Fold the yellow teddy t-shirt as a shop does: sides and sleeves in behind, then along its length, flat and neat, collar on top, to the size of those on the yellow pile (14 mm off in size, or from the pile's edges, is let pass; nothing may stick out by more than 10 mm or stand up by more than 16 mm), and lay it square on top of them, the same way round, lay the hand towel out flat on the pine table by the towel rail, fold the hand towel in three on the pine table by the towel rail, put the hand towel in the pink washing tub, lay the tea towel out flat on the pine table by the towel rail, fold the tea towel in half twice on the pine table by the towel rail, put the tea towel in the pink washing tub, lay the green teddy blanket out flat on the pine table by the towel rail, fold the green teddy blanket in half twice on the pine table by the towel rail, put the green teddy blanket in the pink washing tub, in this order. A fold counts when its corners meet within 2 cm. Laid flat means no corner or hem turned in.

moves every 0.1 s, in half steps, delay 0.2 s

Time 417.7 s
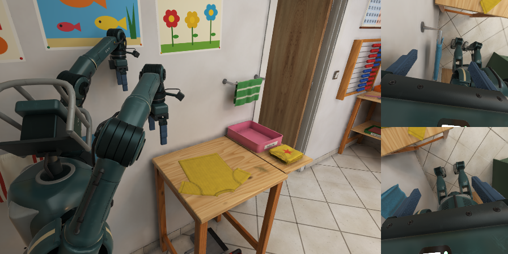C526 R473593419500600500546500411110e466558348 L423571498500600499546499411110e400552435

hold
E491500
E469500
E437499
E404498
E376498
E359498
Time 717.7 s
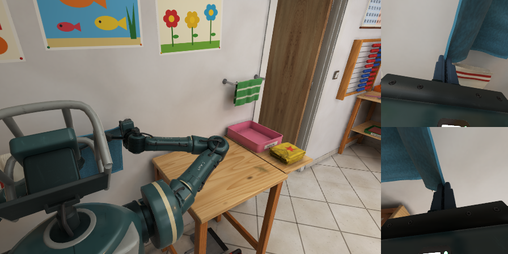C526 R425603468448511585493401509003e527610430 L379605440448512584507599490002e345634373

R494424510479500489500 L495422509481500488500
R495424509480502490500 L494424510483500490500
R495424509483502490500e458444495 L494424510483500490500
R495428509485500491500e460448492 L496426507485500491500
R496430507486500492500 L497430505486500492500
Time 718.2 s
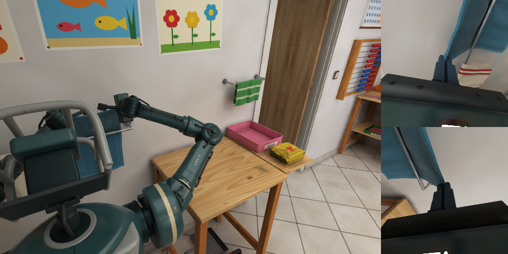C526 R423582471450532581483405528003e519597430 L377584442450532580517595473002e352615376

R496430507486500492500 L496432507488500493500
R496430507486500492500 L496432507488500493500e529416476
R496430507488500493500 L496430507488500493500e531406465
R497434505488500493500 L495432504489500491500e540416466
R498458503 L499458502
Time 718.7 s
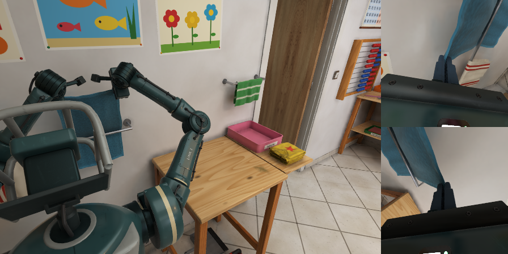C526 R422563473453547575475412540003e506584428 L376565444453547575525588460002e362595374

hold
L498500503
hold
hold
hold
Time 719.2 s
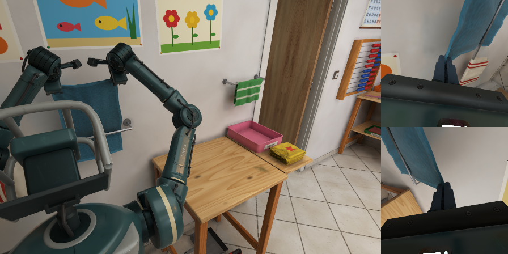C526 R422554473455553572472415545003e499578426 L376556445455553572528585455002e368584369

hold
L500500500498500499500
hold
R500500500498500499500
hold
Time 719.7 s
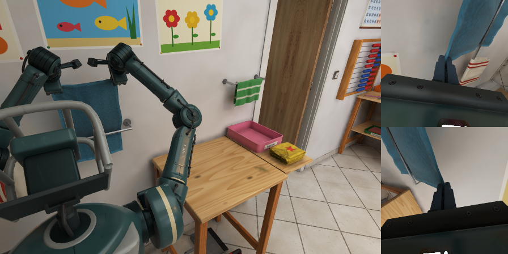C526 R422554473455552572472415545003e500578426 L375556445455553572528585455002e368584369

hold
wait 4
B499500500
B492500500
B479500500
B465500500
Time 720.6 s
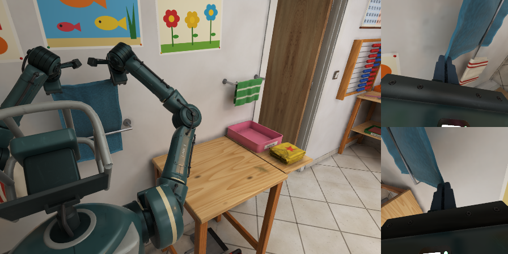C526 R422554473455553572472415545003e499578425 L376556445456553572528585455002e368584369

B452500501
B444499501
B440499501
B441500501
B445500501
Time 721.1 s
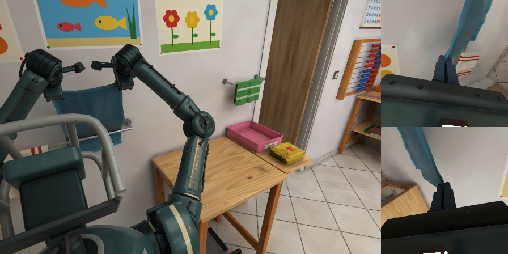C526 R433554454455553572472415545003e510578409 L388556425455553572528585455002e378584352

B454500500
R499502502 B466500500
B480500500
hold
hold
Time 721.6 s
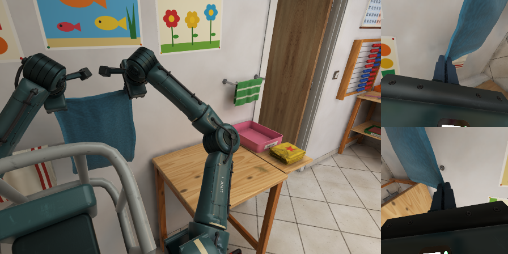C526 R447554432455553572472415545003e524578386 L401556403455553572528585455002e393584329

hold
hold
hold
hold
hold
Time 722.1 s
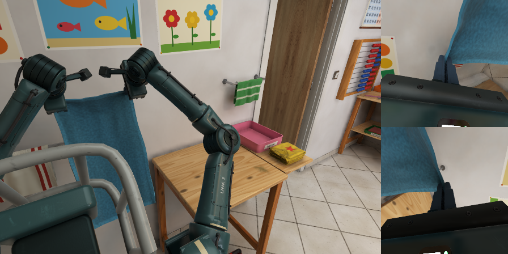C526 R447554432455553572472415545003e525578385 L401556404455553572529585455002e393584328

hold
hold
hold
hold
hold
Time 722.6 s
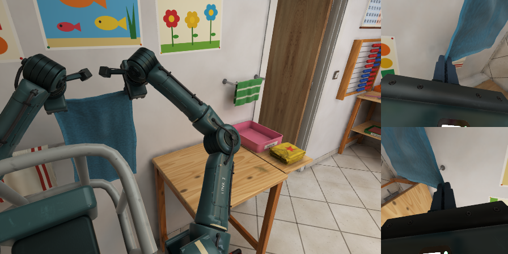C526 R447554432455553572472415545003e525578385 L401556403455553572529585455002e393584328

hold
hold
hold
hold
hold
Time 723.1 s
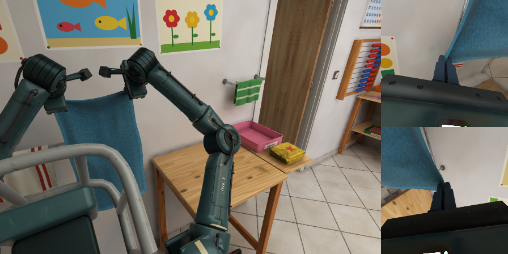C526 R447554432455553572472415545003e525578384 L401556403455553572529585455002e393584328

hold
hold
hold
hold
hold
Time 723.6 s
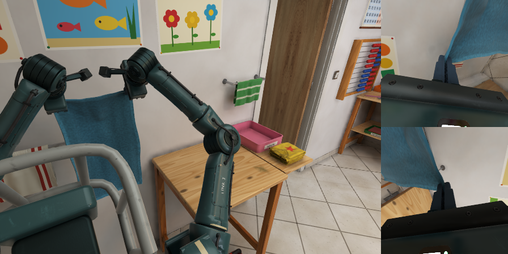C526 R447554432455553572472415545003e525578385 L401556403455553572529585455002e393584328

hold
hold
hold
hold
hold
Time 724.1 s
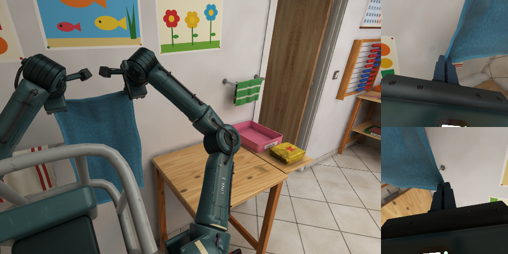C526 R447554432455553572472415545003e525578385 L401556403455553572529585455002e393584328

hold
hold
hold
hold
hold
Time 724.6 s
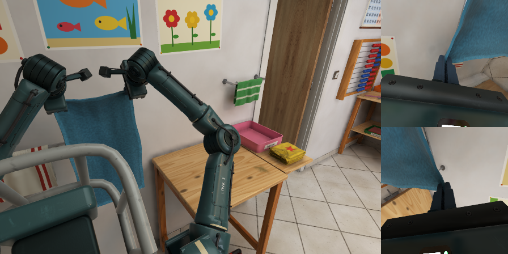C526 R447554432455553572472415545003e525578385 L401556403455553572529585455002e393584328

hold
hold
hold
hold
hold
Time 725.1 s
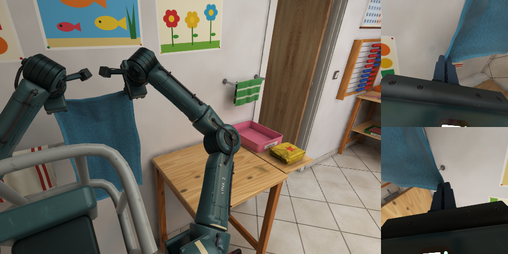C526 R447554432455553572472415545003e525578385 L401556403455553572529585455002e393584328

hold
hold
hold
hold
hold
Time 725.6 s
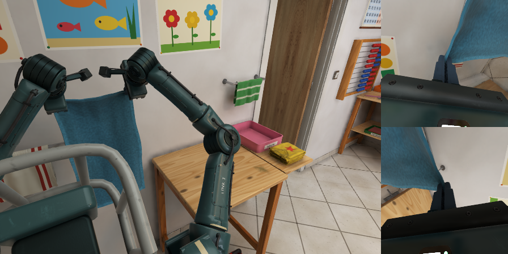C526 R447554432455553572472415545003e525578385 L401556403455553572529585455002e393584328

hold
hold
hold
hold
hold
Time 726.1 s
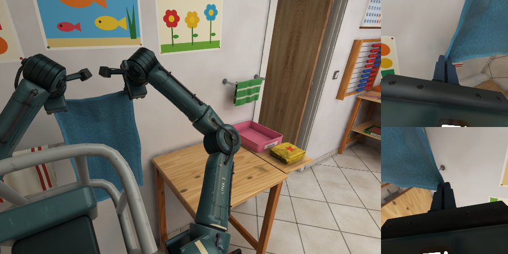C526 R447554432455553572472415545003e525578385 L401556403455553572529585455002e393584328

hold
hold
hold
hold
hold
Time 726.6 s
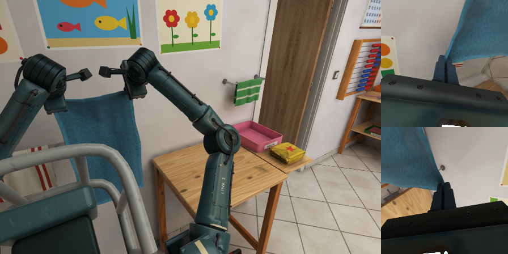C526 R447554432455553572472415545003e525578385 L401556403455553572529585455002e393584328

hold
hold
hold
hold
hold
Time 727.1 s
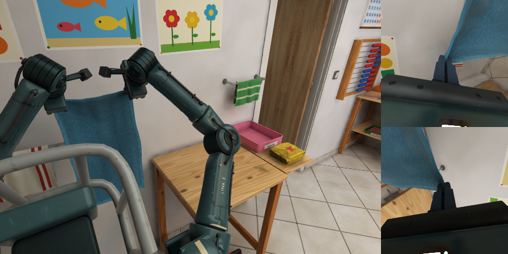C526 R447554432455553572472415545003e525578385 L401556403455553572529585455002e393584328

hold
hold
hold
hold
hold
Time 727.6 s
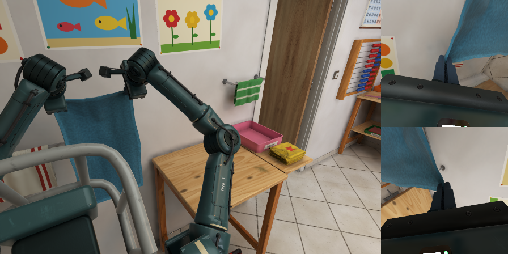C526 R447554432455553572472415545003e525578385 L401556403455553572529585455002e393584328

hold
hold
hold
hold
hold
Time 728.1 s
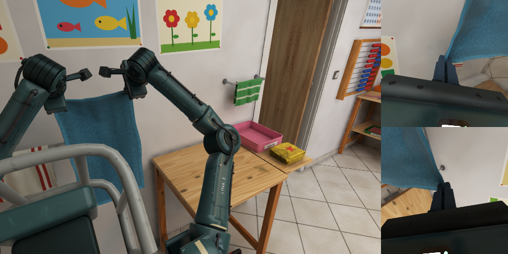C526 R447554432455553572472415545003e525578385 L401556403455553572529585455002e393584328

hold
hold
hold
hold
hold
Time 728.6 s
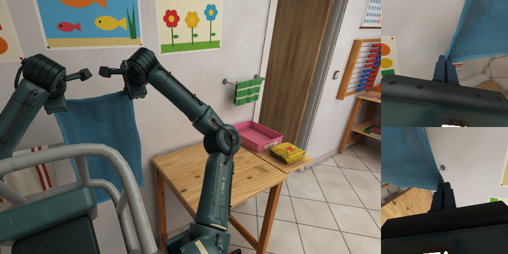C526 R447554432455553572472415545003e525578385 L401556403455553572529585455002e393584328

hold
B500499500
B500498500
B500495500
B500493500
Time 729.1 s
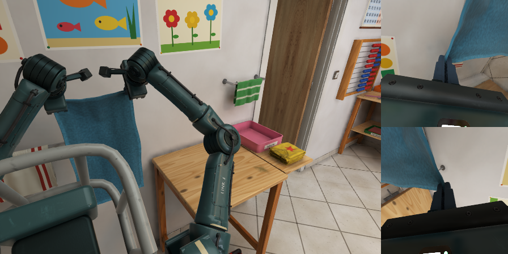C526 R447554432455553572472415545003e525578385 L401556403455553572529585455002e394584328

B500491500
B500490500
B499488500
B499486500
B499484501
